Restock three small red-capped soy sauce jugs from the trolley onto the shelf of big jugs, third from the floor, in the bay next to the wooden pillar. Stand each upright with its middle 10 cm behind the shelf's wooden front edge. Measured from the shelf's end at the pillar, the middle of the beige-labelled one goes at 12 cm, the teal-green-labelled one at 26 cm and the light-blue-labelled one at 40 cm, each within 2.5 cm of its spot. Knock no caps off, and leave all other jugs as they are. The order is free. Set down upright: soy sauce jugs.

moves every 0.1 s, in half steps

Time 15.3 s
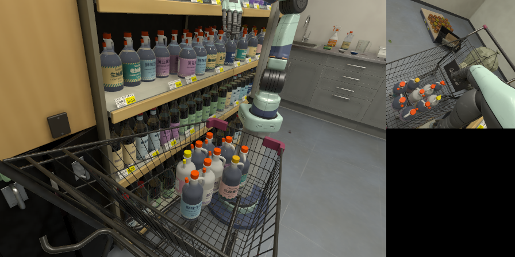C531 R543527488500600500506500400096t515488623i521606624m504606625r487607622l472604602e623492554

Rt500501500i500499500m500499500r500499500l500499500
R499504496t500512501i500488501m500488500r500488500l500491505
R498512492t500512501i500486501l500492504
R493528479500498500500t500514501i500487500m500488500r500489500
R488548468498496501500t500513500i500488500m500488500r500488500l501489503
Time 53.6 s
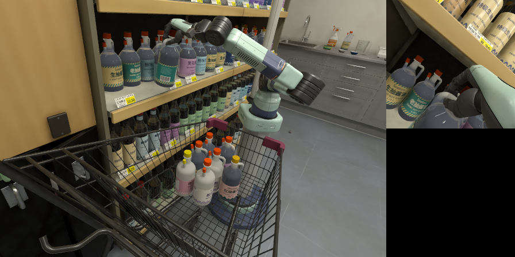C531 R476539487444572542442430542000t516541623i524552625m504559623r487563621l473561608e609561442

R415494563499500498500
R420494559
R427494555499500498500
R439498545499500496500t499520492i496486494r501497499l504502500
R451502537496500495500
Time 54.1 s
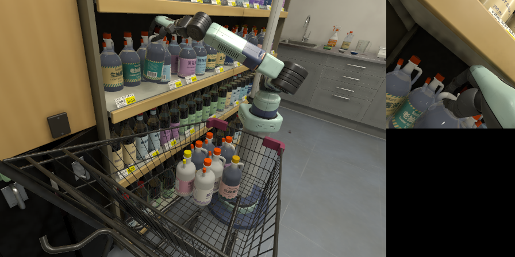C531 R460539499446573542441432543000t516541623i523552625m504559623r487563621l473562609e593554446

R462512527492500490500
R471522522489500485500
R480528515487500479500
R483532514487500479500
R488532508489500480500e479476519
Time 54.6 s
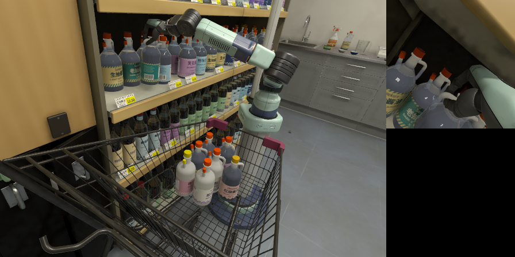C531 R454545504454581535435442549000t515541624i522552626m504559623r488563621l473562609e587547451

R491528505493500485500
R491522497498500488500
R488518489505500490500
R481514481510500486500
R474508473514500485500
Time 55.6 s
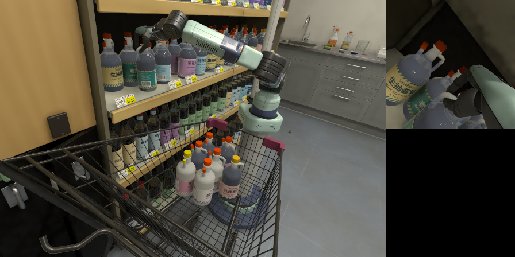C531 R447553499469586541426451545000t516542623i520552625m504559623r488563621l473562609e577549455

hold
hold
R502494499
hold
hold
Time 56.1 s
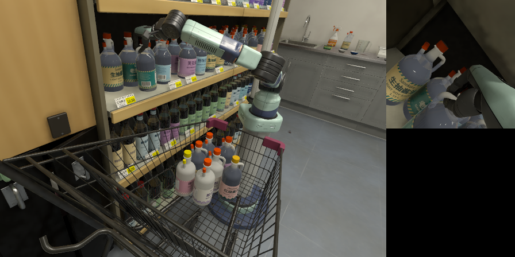C531 R447553499470586542425451545000t516542623i520552625m504559623r488563621l473562609e576549455

R502498499
R502500499
hold
hold
Rt499498500i500501500m500505503r500507500l507507499
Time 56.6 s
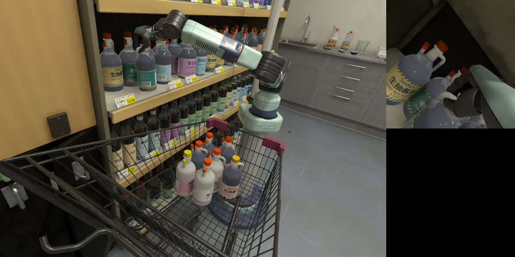C531 R447553499470586542425451545000t516542623i520553625m504559623r488563621l473562609e576549455

Rt500486502i499505501m500508502r501509501l508512500
R500500500t500486501i499505501m500510503r501512502l508512500
Rt499485501i499512502m500512503r501512502l505512499
R499510498497500499500t499482501i499512502m500512503r499512501l502511499
Rt499485502i500512502m500512502r499512501l501511498
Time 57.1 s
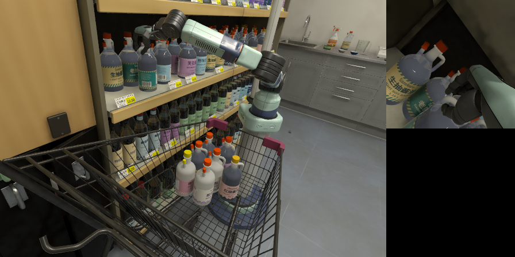C531 R447553499470586542425452545030t515526624i519565628m504575628r489581623l478579609e576549455

R500506500t500495502i500512501m500512501r499512500l501511498
R500502500500500500500t500509501i501512501m500512501r499512499l501511497
Rt501517499i501512500m500513500r499512498l500511497
Rt501518497i501512499m500513499r499512498l499510496
Rt501515497i501507499m500513499r499512497l498510496
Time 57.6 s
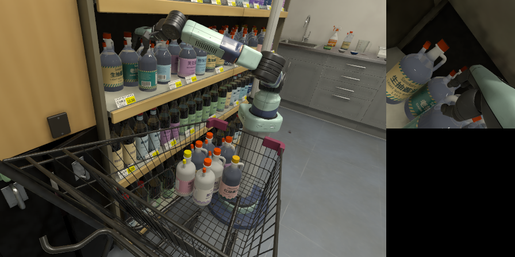C531 R447554499470586542425452545043t515531625i520582629m504596629r487602622l476596605e576549455

R499500503t500512497i501506499m500513498r499512497l498510496
Ri500506499m500513497r499512496l497509495
Rt500501499m500513497r499512495l497509495
Rt500495500m500512496r499511494l499504497
Rt500489500m500512495r499511494
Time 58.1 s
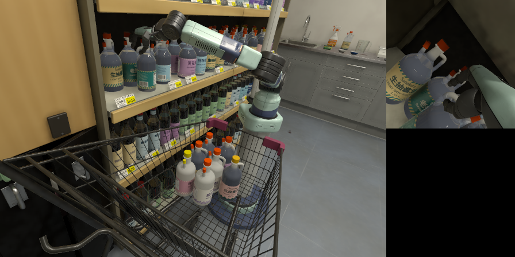C531 R447554499470586542425452545046t515539623i520585629m504615625r486619616l473608600e576549455

R502500499501500504500t500494500i501506499m500512495r499508495l499504497
R502500499502500508500t501500500m500512494r499506497l498504498
R503502497506498517500m500509495r499504498l497503498
R506504498507498529500t500502501m500507497r499503498l497503497
R509506495510496539500i500506499r500503498l497504497
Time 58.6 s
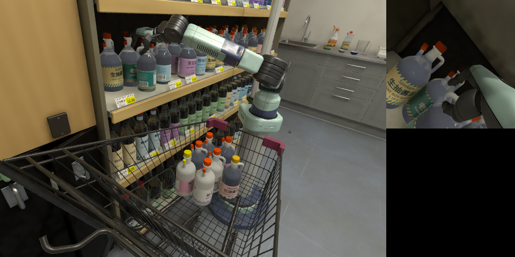C531 R447554499463582543429445543061t516533624i521586629m504634617r484632609l470612597e579553452

R511504496512496544500m500502499
R513504496513496546500e527616460
R513504496513496546500i501505499e519628469
R515504493511496541500t499500501i501505499e514618479
R518502490507498529500t498500501i500505499e515588487
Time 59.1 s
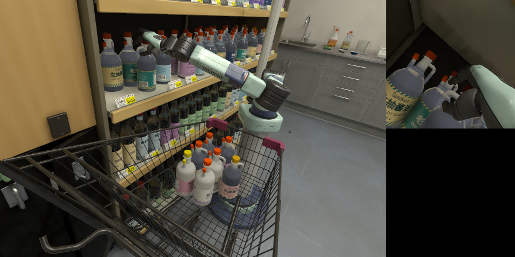C531 R448554498439562549449422536063t516535624i521589628m504636616r484634608l468615594e584575444

R519500488506498519500t498499501i500505499
R517498488t498499500i500505499
R513498489501500504500t498496499i500505499
Rt500496500i500505499
R505500496t501501499i500505499
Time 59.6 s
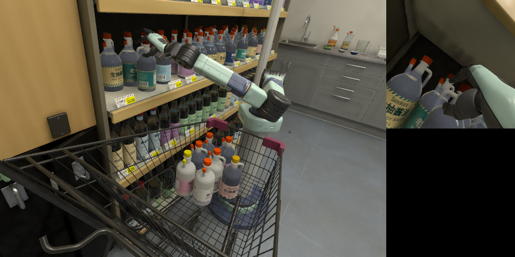C531 R451553496433556549455417533067t513533625i521593628m504636616r484634608l468615594e587582443

Rt502503499i501506498
Ri501506498
Rt501502500
hold
Ri500505499
Ri500505499
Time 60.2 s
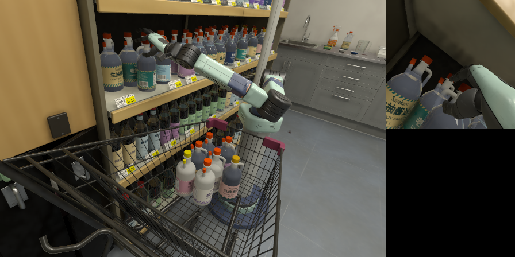C531 R452553496434556549455417534067t515535624i522598627m504636616r484634608l468615594e587582443

R501494497i500505498
R508486493i500506498
R524476482499500498500i500505498
R545470469t500501499i500505498
R570474450496500495500i501508497
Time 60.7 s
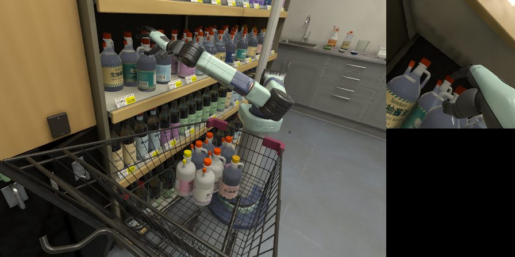C531 R455550493434557549455418534070t515536624i522605624m504636616r484634608l468615594e590580442

R592480432496500493500i501511495
R608488423492500490500t500501499i501510495
R613492419492500490500
R601494427493500492500
R582496442496500493500t501501500e572502496
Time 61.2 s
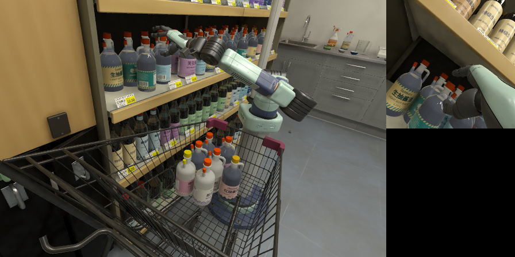C531 R475547478437562546450422537073t515537622i522614621m504636616r484634608l468615594e610578439

R551498462498500494500i500505497e544504498
R527498481
hold
Ri500505497
hold
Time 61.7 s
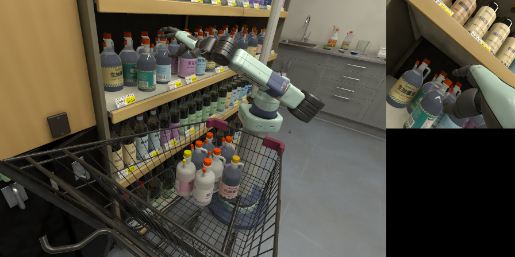C531 R482547473438564546448423538072t516538622i522615620m504636616r484634608l468615594e616578439

hold
R502504499497502499500t499482502i499479506m500458510r503461514l504480513
R504510499492504496500i499479506
R510522497487506492500t499483501i499485502m500470504
R517532494481510487500i500496498m500489500r501485501l501491504
R525546492475514483500i500497498m500488500r500488500l501489503
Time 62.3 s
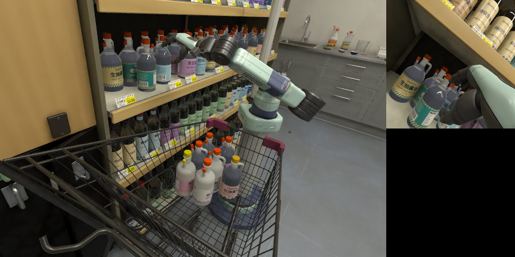C531 R483550473442569544447428544059t515518624i521592626m504594625r488593622l472595607e616577439

R529556491468516479500i500492499m500488500r500488500l501489502
R533562491463518476500t500502500i500488500m500488500r500488500l500487500
R535566491460520475500t500499500i500489500m500489500r500490500l500491500
R536568488462520474500t500501500i500490500m500495500r500495500l500496500e501468504
R536570488462520474500t500502500i500495500m500496500r500497500l500498500e499470504
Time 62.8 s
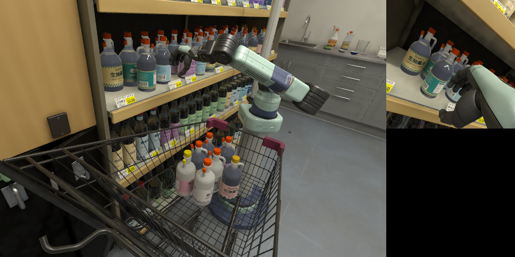C531 R490563470459586530445450567044t515518624i521578625m504576625r488576622l473577609e618570440

R537570490460520473500t500501500i500499500m500499500e497468505
R535570493460520473500t501510498i500495499m500495499e498462507
R535570493460522473500t500504500i500497500m500498500
R535570493462522474500t501511498i500492499m500496499
R537572490462522474500t500495501i500501500m500501500
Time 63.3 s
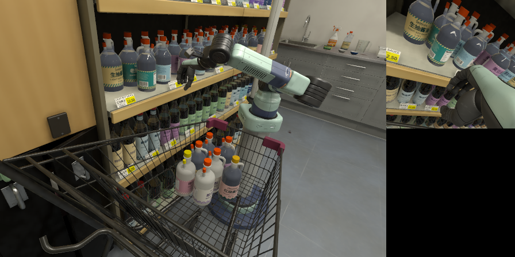C531 R498579467478597509450481584031t515526624i521571625m504572625r488575622l472576609e618563441

R539574490467524477500
R540578487472528480500t499493501e496498501
R544582486482532483500e498518494
R546586485491538486500e499540490
R547588483501542489500e501554489
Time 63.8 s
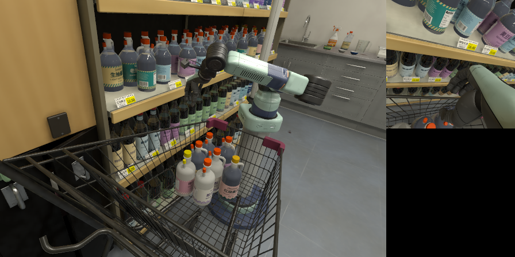C531 R507595464491599493467503594038t515520624i521573625m504573625r488575622l472576609e618563441

R549590482508546491500e498562488
R551592481512548492500e496566489
R551594481512550492500e493564492
R550594480512550492500
R548594480512550492500e487532498
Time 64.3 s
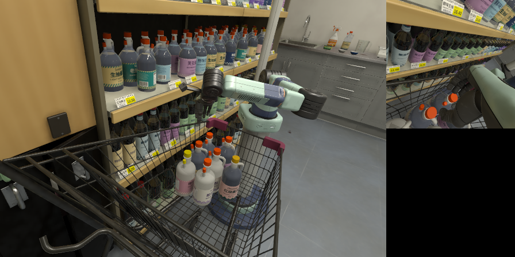C531 R518614460496600502501498600038t515520624i521573625m504573625r488575622l472576609e617577439

R546592481512548492500e485504499
R543582484510542492500e484486501
R537570486508538493500e482480502
R530554488506528494500e482482502
R522540491505520496500e484484501
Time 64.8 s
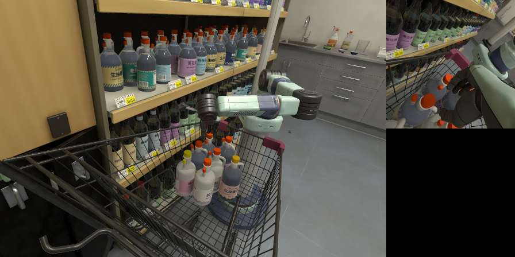C531 R527630457503599510530490595038t515520624i521573625m504573625r488575622l472576609e614576439

R513522494503512497500
R506510498
hold
hold
hold
R500508500e498496501
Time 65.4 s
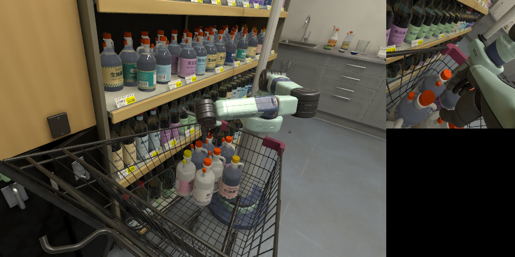C531 R528633457505599511535488593038t515520624i521573625m504573625r488575622l472576609e613575439

R498516501500502500500e494490502
R496530501500504500500e488488502
R496544501501506502500e484498501
R496556501e485514499
R498564501500504500500e487528498
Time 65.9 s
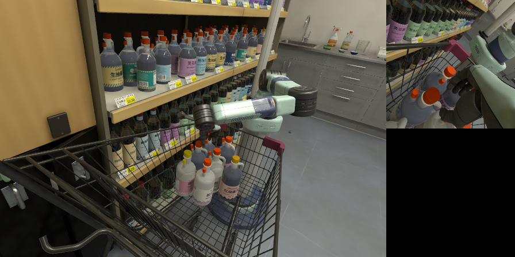C531 R528640457505599511537488592038t515520624i521573625m504573625r488575622l472576609e611574439

R499566503
R501564502
R500554500
R500542500
R500528500
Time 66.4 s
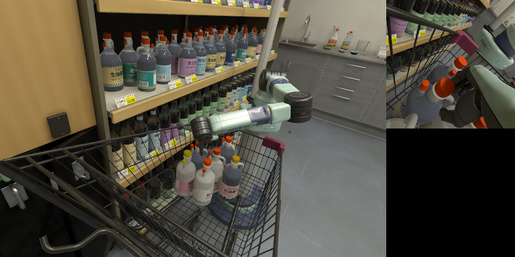C531 R528652457505599511538488592038t515520624i521573625m504573625r488575622l472576609e609580439

hold
hold
hold
hold
Rt500505500i500496500m500496500r500495500l500495500
hold
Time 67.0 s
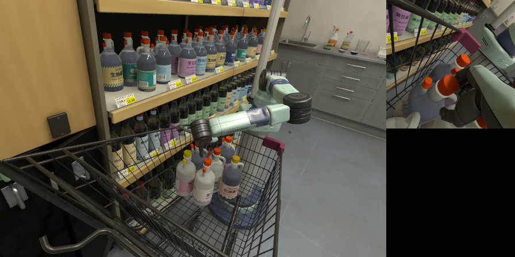C531 R528654457505599511538488592034t515522624i521571625m504571625r488572622l472573609e608581439

Rt500505500i500496500m500496500r500495500l500495500
Rt500504500i500496500m500496500r500495500l500495500
Rt500504500m500496500r500495500l500495500
Rt500504500i500496500m500496500r500495500l500495500
Rt500504500i500496500m500496500r500495500l500495500
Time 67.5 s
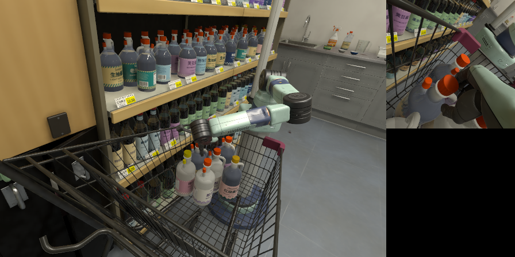C531 R528654457505599511538488592021t515529624i521565625m504565625r488564622l472565609e608581439

Rt500504500i500496500m500496500r500495500l500495500
Rt500504500i500496500m500495500r500495500l500495500
Rt500504500i500496500m500501500r500495500l500495500
Rt500504500i500496500r500495500l500494500
Rt500504500i500496500r500495500l501494500
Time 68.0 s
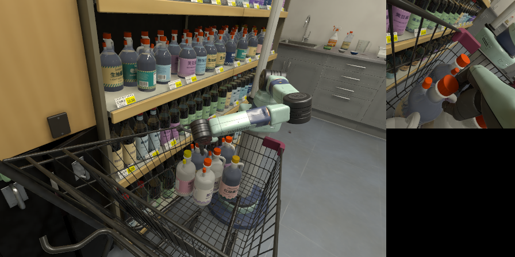C531 R528654457505599511538488592012t515534624i521559625m504564625r488557622l472558609e608581439

Rt500504500i500496500r500495500l501495500
Rt500505500i500496500r500496500
Rt500505500i500496500
Rt500505500i500495500
Rt500502499i500499499m500499500r500503500l500504500
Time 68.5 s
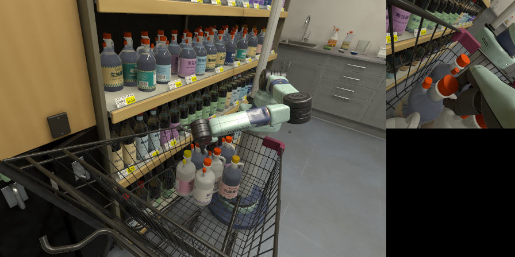C531 R528654457505599511538488592003t515541625i521555626m504565625r488551622l473553609e608581439

Rt501510496i500494497m500497499
Rt502518492i499490495m500495498
Rt502521490i499487495m500494498
Ri499487495
Ri499486495m501494498l500499500
